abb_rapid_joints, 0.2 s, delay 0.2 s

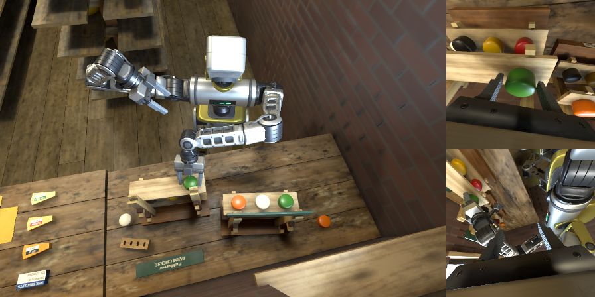R joints 154 71 -94 109 -24 99 154, 228 -209 482, 2 60 -80, -100 -1 -3, 70. L joints 117 -7 -100 83 -90 79 88, 452 -122 250, 48 -2 -88, 5 100 1, 69. Torso joints 406. Base. Camera 713 -15 1119, -43 3 -90, -2 100 4
T_ROB_R: MoveAbsJ [153.8,71.1,-93.7,109.4,-24.0,98.9,154.4], vmax, fine, tool0;
T_ROB_R: g_MoveTo 70.1;
T_ROB_L: MoveAbsJ [117.0,-7.2,-100.3,83.1,-90.4,78.7,87.5], vmax, fine, tool0;
T_ROB_L: g_MoveTo 69.1;
Set_torso [406.2];
Set_base [0.0,0.0,0.0];

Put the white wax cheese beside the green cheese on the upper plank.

T_ROB_R: MoveAbsJ [146.9,71.9,-96.6,102.0,-33.4,102.5,146.2], vmax, fine, tool0;
T_ROB_R: g_MoveTo 88.0;
T_ROB_L: MoveAbsJ [122.2,-3.9,-95.0,86.6,-85.7,83.7,87.8], vmax, fine, tool0;
